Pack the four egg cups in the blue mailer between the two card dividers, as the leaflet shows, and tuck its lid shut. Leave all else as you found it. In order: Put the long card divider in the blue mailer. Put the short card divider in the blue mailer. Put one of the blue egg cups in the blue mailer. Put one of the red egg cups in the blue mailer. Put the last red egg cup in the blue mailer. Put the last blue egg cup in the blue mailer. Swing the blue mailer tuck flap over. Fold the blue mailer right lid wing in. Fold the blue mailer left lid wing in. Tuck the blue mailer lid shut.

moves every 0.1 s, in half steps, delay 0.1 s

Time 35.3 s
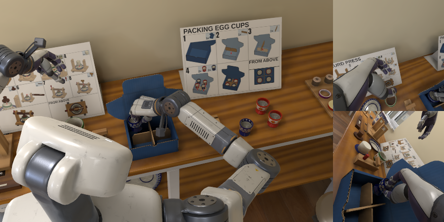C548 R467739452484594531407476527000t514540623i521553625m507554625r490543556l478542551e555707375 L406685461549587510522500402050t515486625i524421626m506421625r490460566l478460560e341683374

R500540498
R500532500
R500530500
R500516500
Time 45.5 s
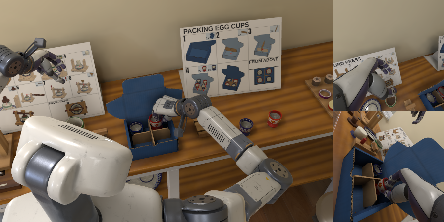C548 R486743456488594533411475538000t514539624i524552624m509552626r490543556l478542551e562709368 L406685461549587510522500402050t515486625i524421626m506421625r490460566l478460560e341683374

R500528500
R498518500
Rt504526488m497486492
R500502500
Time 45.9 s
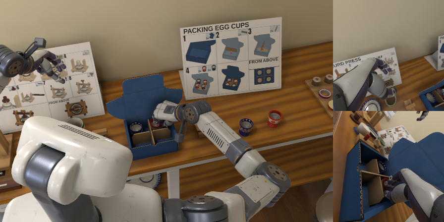C548 R487748456487594533411475538000t514539624i524552624m508552625r490543556l478542551e561711366 L406685461549587511522500402050t515486625i524421626m506421625r490460566l478460560e341683374

hold
Rt506528488i497489495m501485492
hold
hold
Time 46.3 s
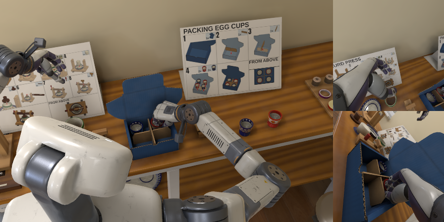C548 R486749456488594533411475537000t514537624i524552625m503552625r490543556l478542551e561711366 L406685461549587511522500402050t515486625i524421626m506421625r490460566l478460560e341683374

Rt501514495i499494497m499493496
Rt499499500i500499500m497500500
Rt499497500i500502500m497503500
Rt499495500i500504500m497504500
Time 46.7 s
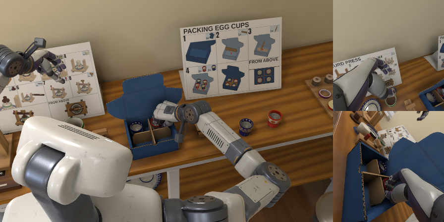C548 R487749456488594533411475538000t516538624i524554625m507552625r490543556l478542551e561711366 L406685461549587511522500402050t515486625i524421626m506421625r490460566l478460560e341683374

Rt500495500i500506500m499508500r500499502l500499501
Ri500505500m500508500r500498504l500500503
Rt500499500m501505500r500499503l500499503
Rt500501500m502501500r500499506l501498505
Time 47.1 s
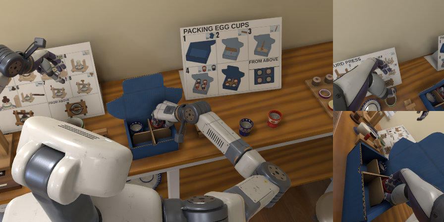C548 R487749456488594533411475538013t515532625i524559625m504560625r490542558l478541552e561711366 L406685461549587511522500402050t515486625i524421626m506421625r490460566l478460560e341683374

R500490498l501498504
R502472494r500499505l500500503
R506448492r500500502l500500502
R510424492r500500502l500500502e524466505
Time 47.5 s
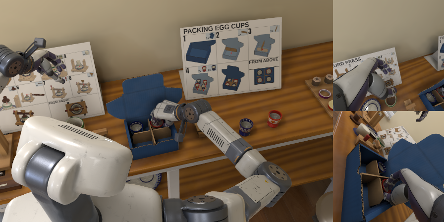C548 R487747456488594533411475537013t515533625i524560625m506561625r490541564l479539557e562710366 L406685461549587511522500402050t515486625i524421626m506421625r490460566l478460560e341683374

R534424495500510502500
R572446498496528506500
R606476501494542510500
R622492504494548510500
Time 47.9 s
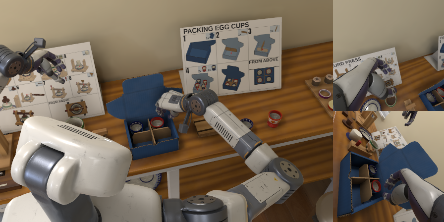C548 R494732455489594533415474546013t515533625i524560625m506561625r490540566l478539559e569704364 L406685461549587511522500402050t515486625i524421626m506421625r490460566l478460560e341683374

R626500504494548510500
R624502506496548510500
R622502506496548510500
R624504506494548510500
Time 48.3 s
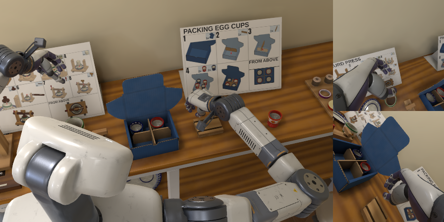C548 R521731455493594533438470573013t515533625i524560625m506561625r490540566l478539559e580699352 L406685461549587511522500402050t515486625i524421626m506421625r490460566l478460560e341683374

R626502504494548510500
R626502504494548510500
R626502506494548510500
R624504506494548510500
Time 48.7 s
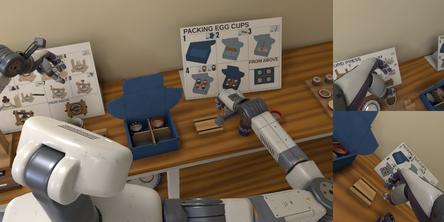C548 R547732456496595531470469590013t515533625i524560625m506561625r490540566l478539559e586694343 L406685461549587511522500402050t515486625i524421626m506421625r490460566l478460560e341683374

R626504506496548510500
R626502504496548508500
R620504504494546508500
R616510506494546510500
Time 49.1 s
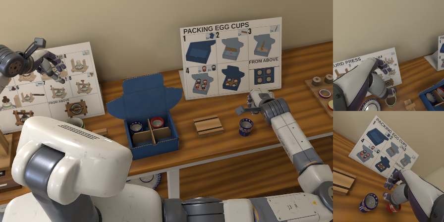C548 R574732457499596528505472596013t515533625i524560625m506561625r490540566l478539559e588691339 L406685461549587511522500402050t515486625i524421626m506421625r490460566l478460560e341683374

R596522505496536508500e496504508
R562534504
R532532501500504498500
R510518500
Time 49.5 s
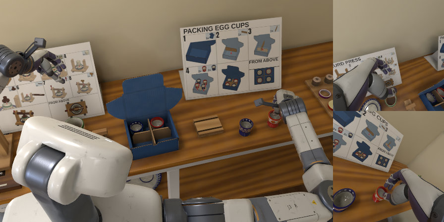C548 R593736458500597526529475592013t515533625i524560625m506561625r490540566l478539559e587692340 L406685461549587511522500402050t515486625i524421626m506421625r490460566l478460560e341683374

R502504500
hold
hold
hold
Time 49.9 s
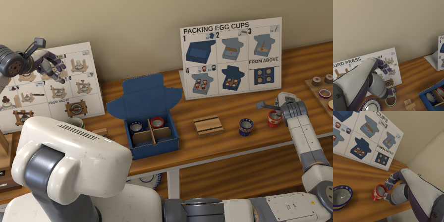C548 R595739458501597526530475592013t515533625i524560625m506561625r490540566l478539559e587693340 L406685461549587511522500402050t515486625i524421626m506421625r490460566l478460560e341683374

R498524500t500498500i500503501m500503500
R496546502
R496554502t500498500
R498544502i500501500
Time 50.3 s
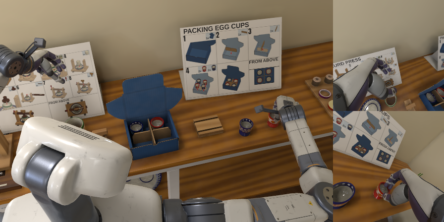C548 R595745458501597526529475592017t515531625i524563626m506563625r490540566l478539559e586695341 L406685461549587511522500402050t515486625i524421626m506421625r490460566l478460560e341683374

R498526500
hold
hold
Rt500506500i500494500m500495500
hold
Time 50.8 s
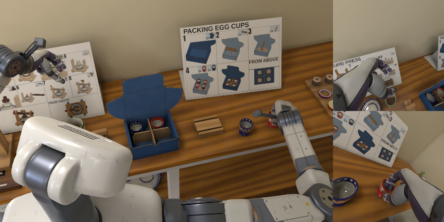C548 R595750458501597526529475592018t515531625i524563626m506564625r490540566l478539559e584698341 L406685461549587511522500402050t515486625i524421626m506421625r490460566l478460560e341683374

Rt500506500i500494500m500495500
Rt500505500i500493500m500495500
Rt500505500i500494500m500495500
Rt500500499i500497499m500495500
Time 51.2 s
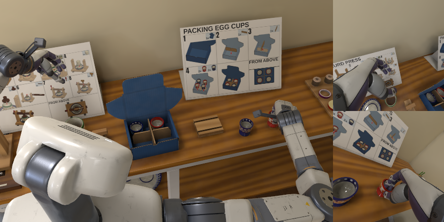C548 R595750458501597526529475592005t515537625i524556626m506557625r490540566l478539559e584698341 L406685461549587511522500402050t515486625i524421626m506421625r490460566l478460560e341683374

Rt501506498i499495498m500497499
Rt502518493i498491496m499494496r500500498l501500498
Rt504528488i497487495m499490494r500500497
Rt504530486i496485494m499488493r500500497l501500497
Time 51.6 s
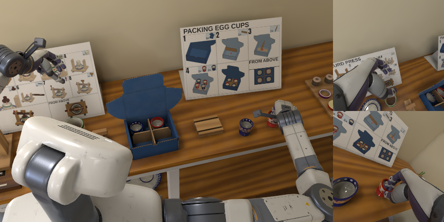C548 R595750458501597526529475592001t515538624i524553626m506554625r490540566l479539559e584698341 L406685461549587511522500402050t515486625i524421626m506421625r490460566l478460560e341683374

R500496500r500500497
R500474500500498500500t504528487r500500497l500500498
R502448500500494500500r500500497l500500498
R502418500500484500500r500500497l500501498
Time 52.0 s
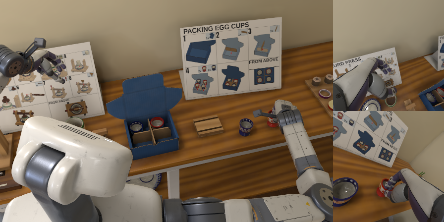C548 R595748458501597526529475592000t514540624i523553626m507554625r490540562l479539556e585697341 L406685461549587511522500402050t515486625i524421626m506421625r490460566l478460560e341683374

R492404498500472500500
R460412491500462500500t506527487r500501497l500501498
R423434484500454500500
R395464479500454502500
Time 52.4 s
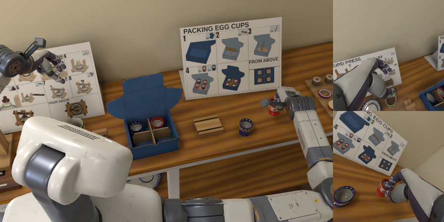C548 R593732458498597526516475596000t513540624i523553626m507554625r490540559l479540554e589688339 L406685461549587511522500402050t515486625i524421626m506421625r490460566l478460560e341683374

R379486476500456502500m498488493r499501498l500501498
R371500474500458502500
R371502474500460500500
R371504474500460500500
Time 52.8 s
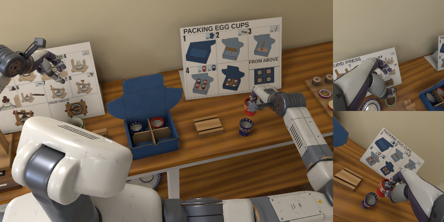C548 R567725453489597523481475595000t514540624i523553626m507554625r490542556l478542551e590686338 L406685461549587510522500402050t515486625i524421626m506421625r490460566l478460560e341683374

R371502474500458502500
R371500474498458502500
R371502474498458502500e479528533
R371502474500460502500
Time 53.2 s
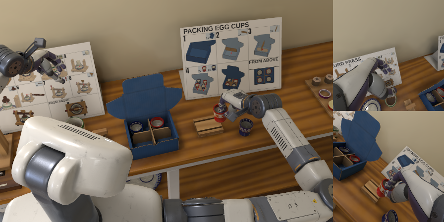C548 R540726447483597518453475585000t514540624i523553626m507554625r490542556l478542551e587691341 L406685461549587511522500402050t515486625i524421626m506421625r490460566l478460560e341683374

R371500474500460500500
R373500476500460500500
R371500476500458500500
R371502474500458502500
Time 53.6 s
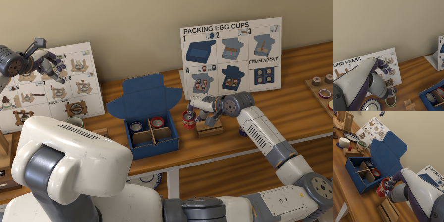C548 R512726441478597513431475568000t514540624i523553626m507554625r490542556l478542551e580698350 L406685461549587511522500402050t515486625i524421626m506421625r490460566l478460560e341683374

R373502476500460502500
R377502478500464500500
R389504483500470500500
R412508491500482500500
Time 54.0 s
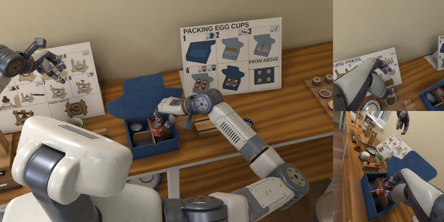C548 R485727436475597506414475545000t514540624i523553626m507554625r490542556l478542551e568706363 L406685461549587510522500402050t515486625i524421626m506421625r490460566l478460560e341683374

R434510498
R464506501
R488502500500500502500
hold
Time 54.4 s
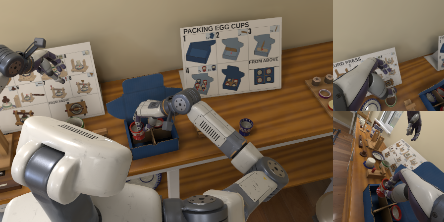C548 R471728435475597503411476538000t514540624i523553626m507554625r490542556l478542551e560709370 L406685461549587511522500402050t515486625i524421626m506421625r490460566l478460560e341683374

hold
hold
hold
R500526502500496500500
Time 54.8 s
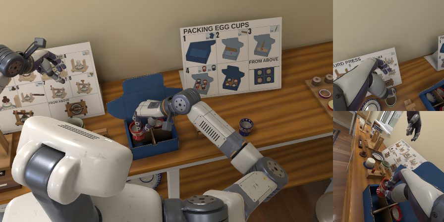C548 R471728435475597503411475538000t514540624i523553626m507554625r490542556l478542551e560709370 L406685461549587511522500402050t515486625i524421626m506421625r490460566l478460560e341683374

R502552506500494500500
R502566504500494500500
R502562504
R500552500500498500500
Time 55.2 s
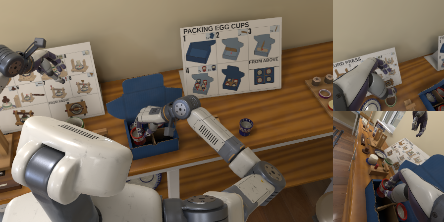C548 R471739436474597502409475534000t514540624i523553626m507554625r490542556l478542551e558712368 L406685461549587510522500402050t515486625i524421626m506421625r490460566l478460560e341683374

R500538500t507527488m499487493r500501500
R500532500
R500530500
R500518500t504526488m496486492r500501500
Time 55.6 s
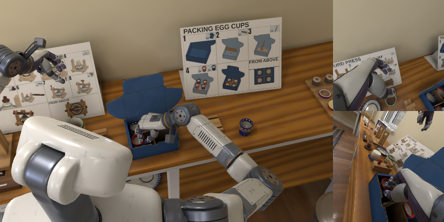C548 R471747436474597502409475534000t515541624i523553626m509554624r490542556l478542551e557715366 L406685461549587511522500402050t515486625i524421626m506421625r490460566l478460560e341683374

hold
hold
Rt506527487m501490494
Rt505522491i499488495m502493496
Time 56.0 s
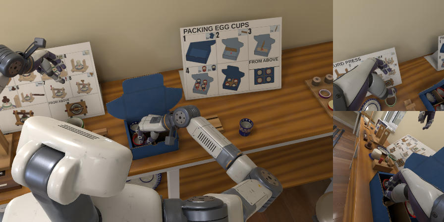C548 R471749436474597502409475534000t514539624i522553626m503552624r490543556l478542551e556716366 L406685461549587511522500402050t515486625i524421626m506421625r490460566l478460560e341683374

Rt501508498i500496499m500498499
Rt499499500i499501500m499500500
Rt499497500i500503500m498502500
Rt500495500i500505500m499504500
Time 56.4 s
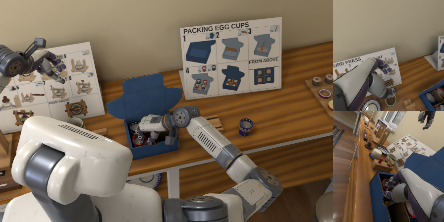C548 R471749436474597502409475534002t514537625i522554626m504554625r490543556l478542551e556716366 L406685461549587511522500402050t515486625i524421626m506421625r490460566l478460560e341683374

Rt501495500i500509500m500507500r500498503l500498504
Ri501506499m502507500r500497504l500499503
Rt501499499i501502499m502502500r500498506l501498506
R500498500l501499504
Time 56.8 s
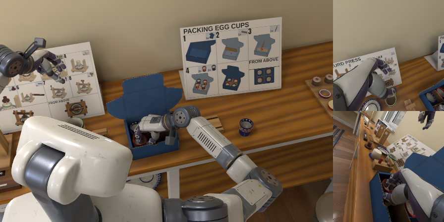C548 R471749436474597502409475534014t515532625i523562625m505562625r490541559l478540554e556716366 L406685461549587511522500402050t515486625i524421626m506421625r490460566l478460560e341683374

R504482498t500501500m501499500l500500503
R506460498r500500502l500500502
R510432498r500500502e520470511
R518418497500504500500r500500502
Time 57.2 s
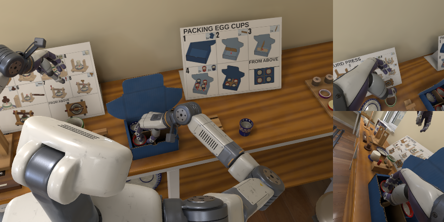C548 R472743436474597502409475534013t515533624i523561625m506561625r490540564l478539558e557715366 L406685461549587511522500402050t515486625i524421626m506421625r490460566l478460560e341683374

R554434502500520500500r500500502l501500501
R592464509498536500500
R618488514498544500500
R627498516500548500500
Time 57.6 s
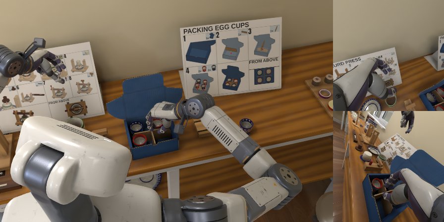C548 R486731437475597506417475550013t515533625i523561625m506561625r490540566l479539559e567708363 L406685461549587511522500402050t515486625i524421626m506421625r490460566l478460560e341683374

R627502516500548500500
R625502516500548500500
R623502516500546500500
R625504516500546500500
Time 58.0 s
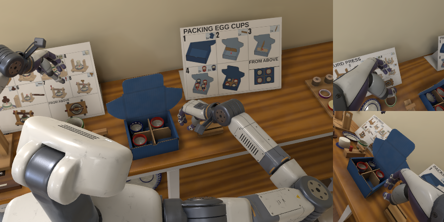C548 R513732441479597514439475575013t515533625i523561625m506561625r490540566l479539559e580701349 L406685461549587511522500402050t515486625i524421626m506421625r490460566l478460560e341683374

R625504516500548498500
R625504518500548498500
R625502518502548500500
R623504516500546500500
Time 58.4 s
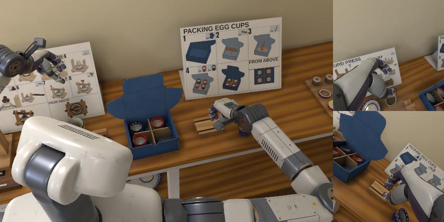C548 R539732444485597521468475592013t515533625i523561625m506561625r490540566l479539559e587692338 L406685461549587511522500402050t515486625i524421626m506421625r490460566l478460560e341683374

R619508516500546498500
R609514517500542498500
R580528512500526498500
R548538507
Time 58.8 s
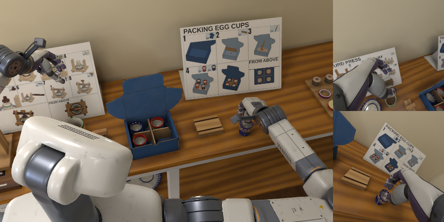C548 R563734448492597525498475597013t515533625i523561625m506561625r490540566l479539559e590687333 L406685461549587511522500402050t515486625i524421626m506421625r490460566l478460560e341683374

R520528503
hold
hold
hold
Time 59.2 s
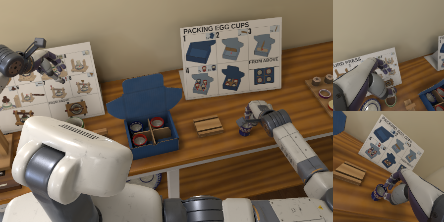C548 R568739448493597525499475597013t515533625i523561625m506561625r490540566l479539559e590689333 L406685461549587511522500402050t515486625i524421626m506421625r490460566l478460560e341683374

hold
hold
R498524500t500497500i500503500m500503500 Lt500488500i500512500m500512500
R496546502
R496554500 Lt500488500i500508500m500511500
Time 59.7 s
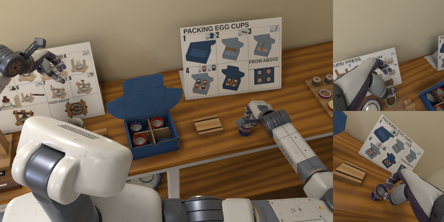C548 R568739448493597525499475597013t515533625i523561625m506561625r490540566l479539559e590689333 L406685461549587511522500402049t515485625i524422626m506421625r490460566l478460560e341683374

R500542502 Lt500496500i500504500
R500526500 Lt500500499m500501500
Lt500496499i499505499m500503499r500500499l500500499
Lt500499500i500501500m500501500l500501500
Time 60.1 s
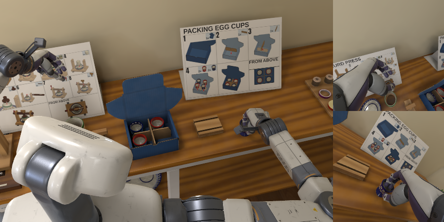C548 R567749448493597524499475597018t515530625i523564625m506564625r490540566l479539559e588694334 L406685461549587511522500402025t515473624i524434626m506434626r490460566l478460560e341683374

R500500500
Rt500506500i500496500m500496500 Lm500499500
hold
Rt500506500i500496500m500496500 Lr500500501
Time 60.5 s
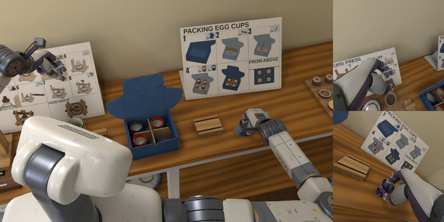C548 R567750448493597525499475597014t515533625i523562625m506562625r490540566l479539559e587695333 L406685461549587511522500402023t515472624i524435626m506435625r490460566l478461560e341683374

Rt500505500i500495500m500496500
Rt500505499m500496500
Rt500506500i500495500m500496500
Rt500501500i500498500m500496500
